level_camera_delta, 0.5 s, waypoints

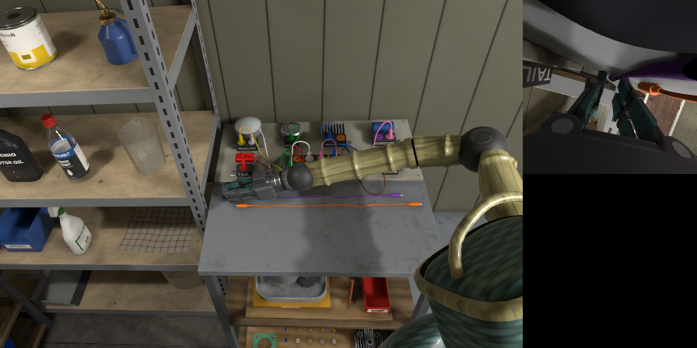R -180 996 849, -95 31 6, -6 1 -100, 22. Base. Camera 1845, -6 73 68, 100 9 0

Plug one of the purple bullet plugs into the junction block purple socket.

R500501500500500500478
